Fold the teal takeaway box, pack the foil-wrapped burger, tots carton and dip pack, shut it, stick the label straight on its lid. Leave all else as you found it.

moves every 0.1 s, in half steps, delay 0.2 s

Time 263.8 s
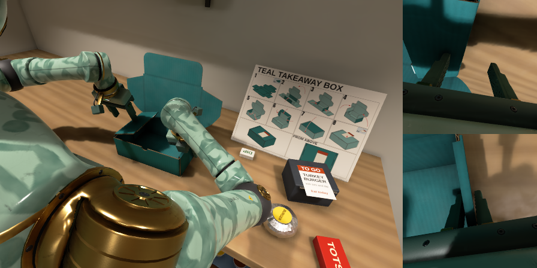C537 R500625383523593529593487467018e531597315 L442603402513593535406501533065e365565396

L519520493
hold
hold
hold
L506526503498502501500e501528495
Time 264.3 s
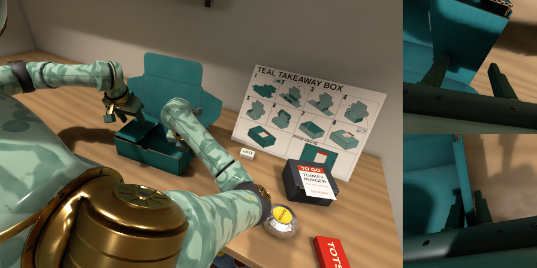C537 R500625383523593529593487467018e531597315 L446607400513593536406500533065e370567396

L510548506498504501500
L512558509500506500500
L510556508503506501500
L498540508
L484522509500502500500
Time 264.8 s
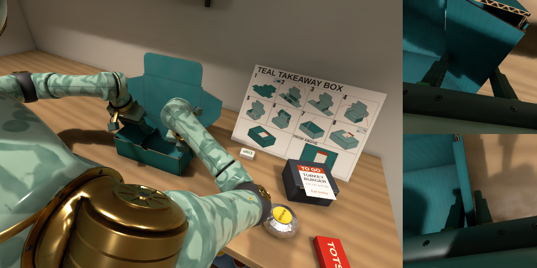C537 R500625383523593529593487467018e531597315 L449618402514593535407500536066e370577394

L475514512
L473510514
L481504511
hold
hold
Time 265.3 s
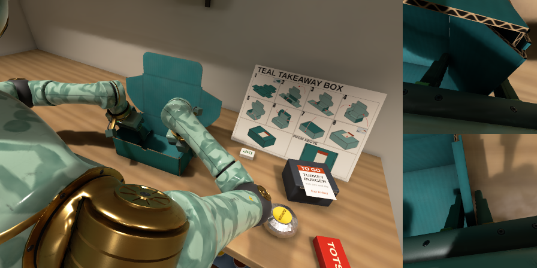C537 R500625384522593529594488467018e531597315 L445622403514593534407500537067e365580393

hold
L499498505502498499460
L499500505502498499460
L497500506503500501460
L497502506501500502487
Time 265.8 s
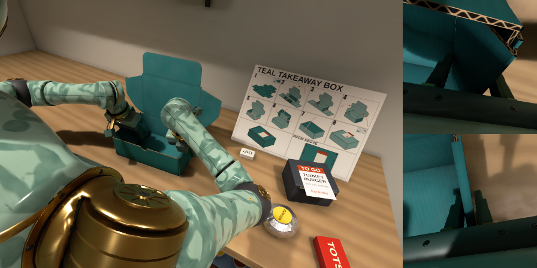C537 R500625384522593529594488467018e531597315 L444622403514593535407500537021e365580393

L498506504
L499512503
L499518503
L501524502
L501526502
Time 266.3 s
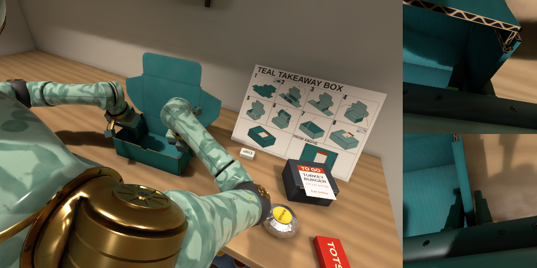C537 R500625384523593529594487467018e531597315 L444623404514593535407500537017e365580392

L501530502
hold
hold
hold
hold
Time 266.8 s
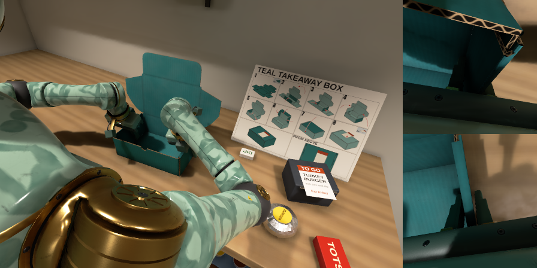C537 R500625384523593529594487467018e531597315 L444624403513594532407500536017e365580392

hold
hold
hold
hold
hold
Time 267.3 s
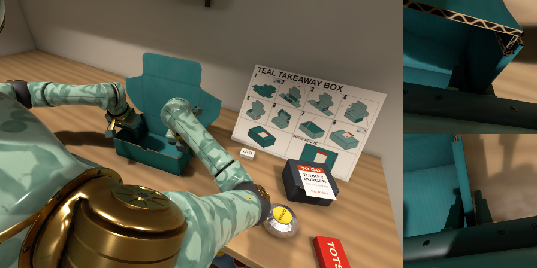C537 R500625383523593529594487467018e531597315 L444624403512594532407500536017e365580392

hold
hold
hold
L497518506510502506500
L490512511513502513500
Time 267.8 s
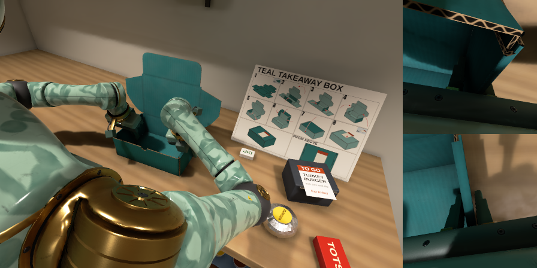C537 R500625383523593529594487467018e531597315 L444624403512594532407500536017e365580392

L488512512514502515500
L488512512515504514500
L492516510512504509500
L493520509
L493524509
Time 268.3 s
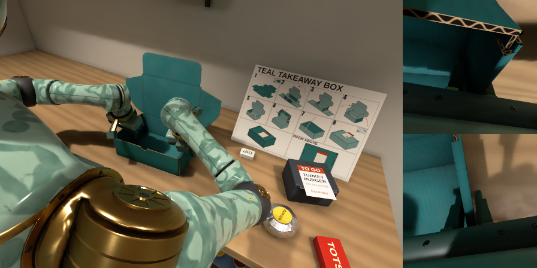C537 R500625383523593529594487467018e531597315 L442624404502593536408487537018e369578394

L493528509
hold
hold
hold
hold
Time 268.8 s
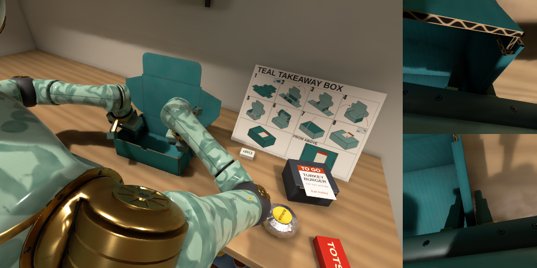C537 R500625383523593529594487467018e531597315 L442625404502593536408487537018e369578394

hold
hold
hold
hold
L492528510
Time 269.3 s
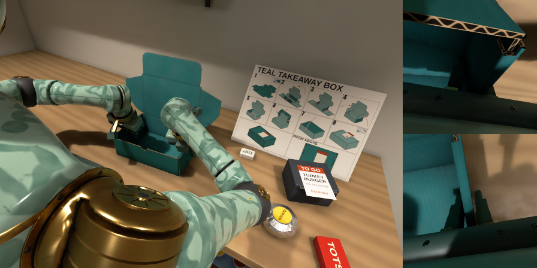C537 R500625383523593529594487467018e531597315 L442625404501593536408487537018e369578394

L492532510
hold
L492532510
hold
hold
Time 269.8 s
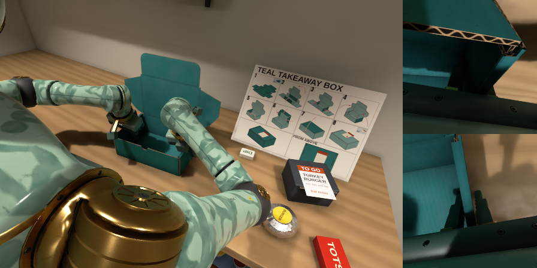C537 R500625383523593529594487467018e531597315 L442625404502593536408487537018e369578394

L492534510509502504510
L490534511510502506500
hold
hold
hold
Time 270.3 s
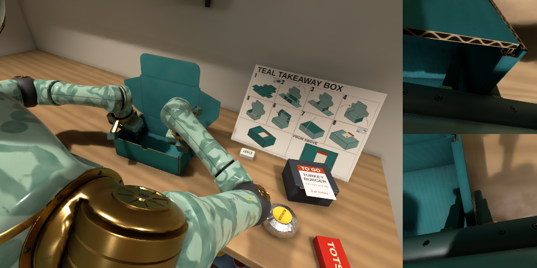C537 R500625383523593529594487467018e531597315 L441626404498593535408485537028e370578394

L497530511512502497491
hold
hold
hold
R505524501 L494534513
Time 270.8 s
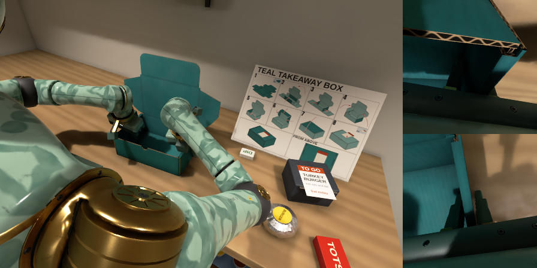C537 R500625383523593529594487467018e531597315 L441626404499594535409485538021e370578394

R505530501 L494536513
R505532501
hold
hold
hold
R505522501508500493527 L499518510511498491525
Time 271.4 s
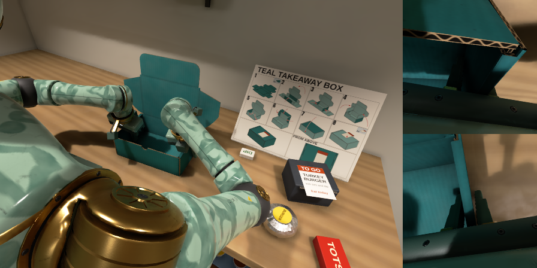C537 R499626383522593528594488467018e530597315 L441626404499594535409485538021e370578394

R506518503 L504500507506498483500
R506516503 L508484505506498478500
L508476502505498476500e468512493
L509480499503500485500
hold
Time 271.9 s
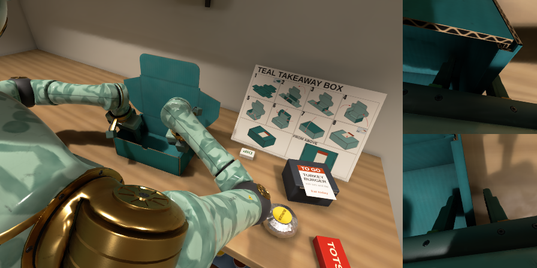C537 R500626383523593528593487467045e531597315 L442622404511593534407498535046e365579393

hold
L501502502
hold
hold
L503504501
L503506501
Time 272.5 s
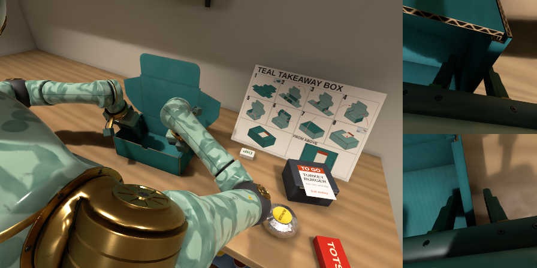C537 R500625383523593528593487467045e531597315 L443621404513593535407500536046e364580393

hold
hold
hold
R501502502500500500500
hold
hold
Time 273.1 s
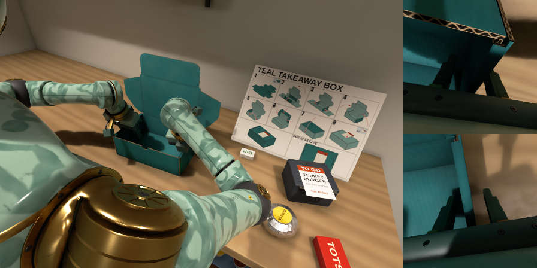C537 R500625383523594526593487467045e531596316 L443622404513593535407500536046e364580393

hold
hold
R500500500500500500500
hold
hold
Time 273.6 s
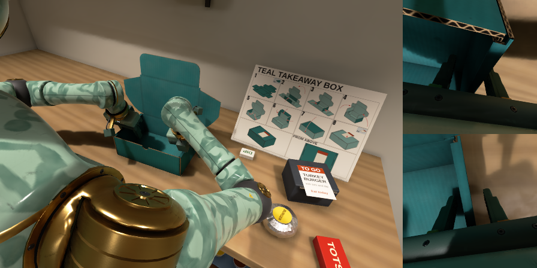C537 R500625384523593527593487467045e531596316 L443622404513593535407500536046e364580393

hold
R499500498502500499540 L500500500500500500505
R499500498500500500540
R499500498500500500540 L499500498
R500500500502500499540
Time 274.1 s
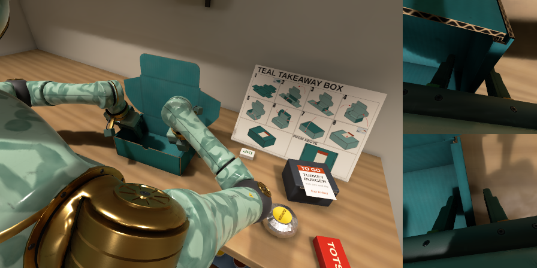C537 R500625384523594526593487467045e531596316 L443622404513593535407500536051e364580393

R500500500502500499540
R500500500500500500536
hold
hold
R500496500504502500500 L500494500499496498500
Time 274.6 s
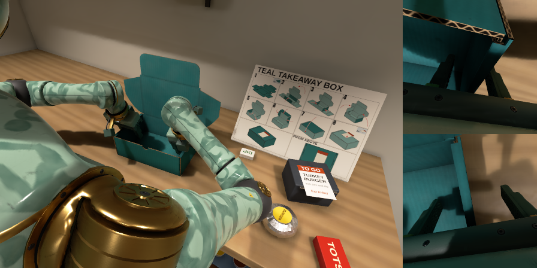C537 R500625384523594527593486467107e531596316 L443622404513593535407500536051e364580393

R500460500508512502500 L500454500491474489500
R501422497506526510500e529434525 L500408500482448478500
R501410495503528512500e538404529 L499396498480442477500
R503414494500526512500 L499402498479444480500
R513422487498526513500 L497410490480446482500
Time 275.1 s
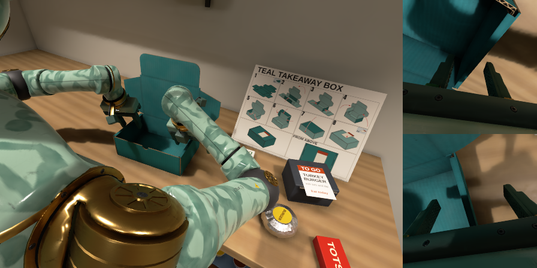C537 R500609383522594528587494451107e536584320 L443604404516594529401516501051e364569396

R530428476496528514500 L489414481480446482500
R561446450497532515500 L459442471478440483500
R592468427497538518500 L428472464475434482500
R607488414495542519500e564486388 L404490487472430484500
R611496409494544517500e553492381 L392496522470430485500
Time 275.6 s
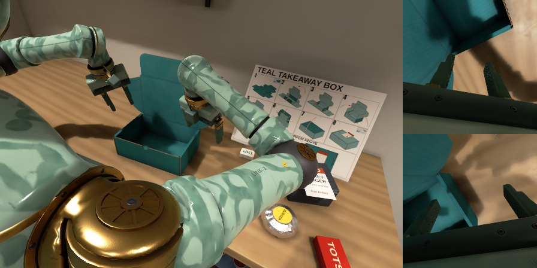C537 R517595372515597520568505427107e549567311 L432588397519596520422527444051e354553395

R606500405495544515500e542488378 L389502540470430485500
R602500401494544513500e533482374 L393502542472432488500
R594500391492544514500e519476375 L432500526483458494500
R590502384492546514500 L475500508493484500500
R583512384491544512500 L497500499
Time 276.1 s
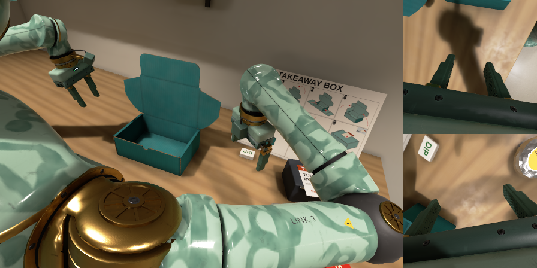C537 R544595345508599511532508406107e561563277 L408588405523597510465518408051e328553383

R577528390488546512500
R550568424490546511500
R526604461491542508500
R511580487493526504500
R504530495497510502500
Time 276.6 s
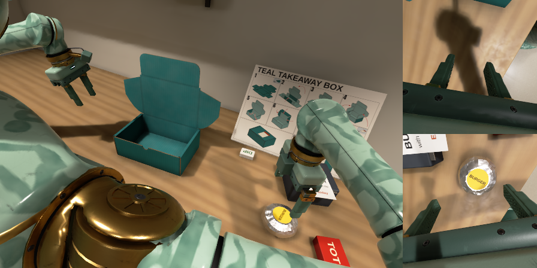C537 R559609326501600501494501400107e559558253 L408588405522597510465517408051e328553383

hold
hold
L500500500
hold
R497498499
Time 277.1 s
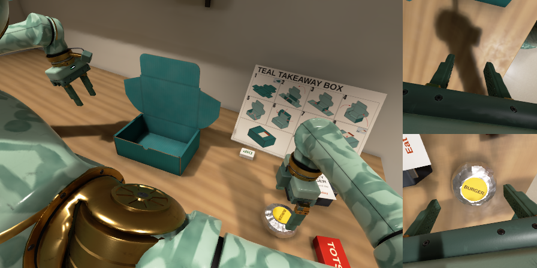C537 R560613325500600500490500401107e559559253 L408588405522597510465517408051e328553384

L499498498
R499498498
hold
hold
R500508493
R501522486
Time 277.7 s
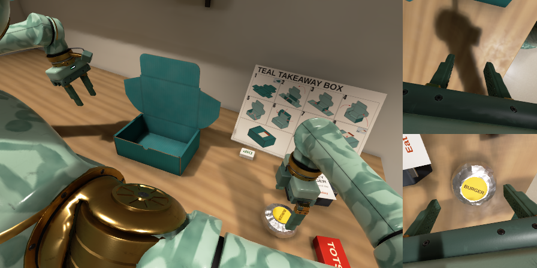C537 R559613325500600500490500401107e559559253 L408588405522597510465517408051e328553384

R500546488
R500564496
R500556500
R500534500
R499514498
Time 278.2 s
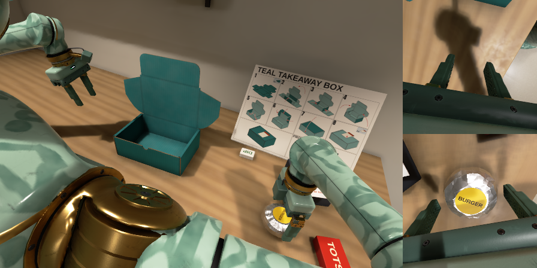C537 R560626323500600499490499401107e559560252 L408588405522597510465517408051e328553384

hold
hold
hold
R500500500500500500497
hold
R500498500500500500497
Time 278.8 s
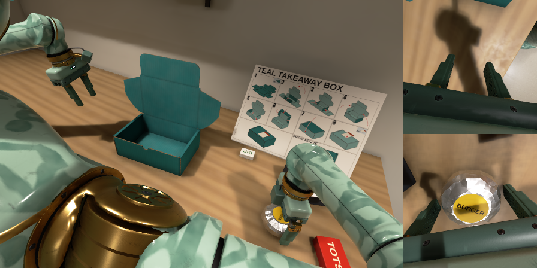C537 R560627323500600500490500401104e559561252 L408588405522597510465517408051e328553384

hold
R500500500500500500497
hold
R499500498500500500497
hold
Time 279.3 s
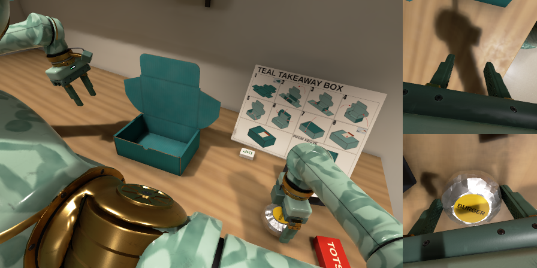C537 R560627323500600500490500401098e559561252 L408588405522597510465517408051e328553384

R499498498502500499497
hold
R498498501500500500497
hold
R500500500
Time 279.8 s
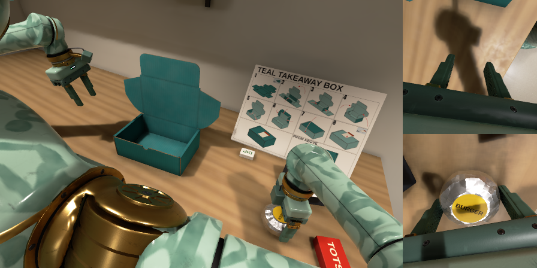C537 R560627323500600500490500401091e559560252 L408588405522597510465517408051e328553384

R500500500500500500497
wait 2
R500492500
R500480500
R502446499
R501402497
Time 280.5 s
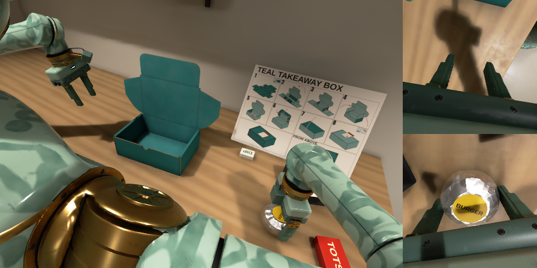C537 R560625323500600500490500401089e559560252 L408588405522597510465517408051e328553384

R491378505500502500500
R475378517500504500500
R452404537498506501500
R423446559498510501500
R402478574500514500500
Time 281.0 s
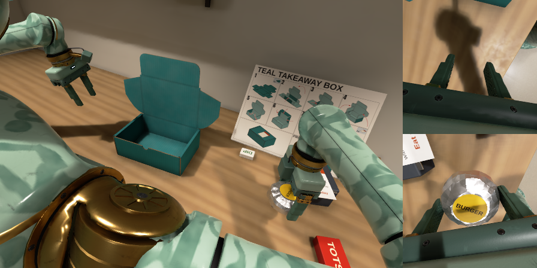C537 R554598327500600500487500401089e560558257 L408588405522597510465517408051e328553384

R397492577500514500500
R395496578500514500500
R395498578500514500500
R395498578500514500500
R395498578501514502500
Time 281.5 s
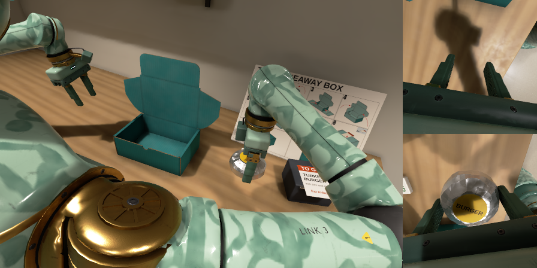C537 R529595345500600500475500403089e560561287 L408588405522597510465517408051e328553384

R395498578501512502500
R395498578501510502500e444496614
R395498578e434500609
R395498578e426498599
R393498579e415496596
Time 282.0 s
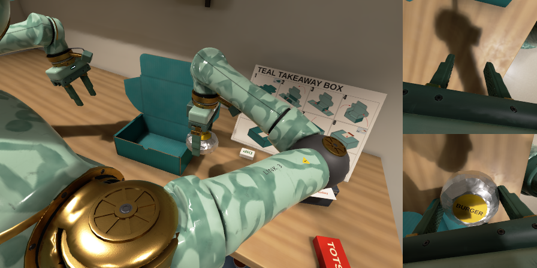C537 R500595366500600499464500407089e545559318 L408588405522597510465517408051e328553384

R393498579e407498587
R404498573e408500573
R422498560503500501500
R434502550
R439504545
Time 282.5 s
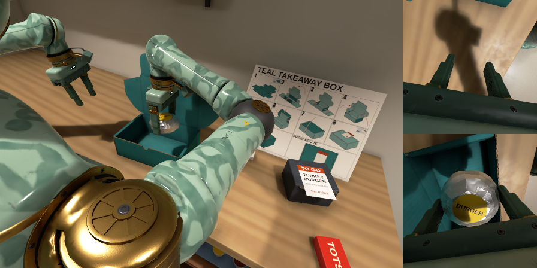C537 R472595386500600499464499407089e521557339 L408588405522597510465517408051e328553383

R451518538
R465540528
R481542516
R494520506
hold
